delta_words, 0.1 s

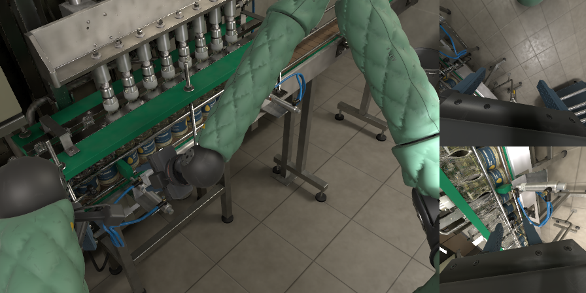R -213 714 647, -70 59 41, 37 78 -50, 42. L -252 581 321, 0 100 0, 0 0 -100, 110. Camera 1770, -4 69 72, 100 5 0

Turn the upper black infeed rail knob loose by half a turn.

R left 45 down 17 near 7 tipaway 5 ccw 5 tipleft 5 L down 1 near 1 tipaway 0
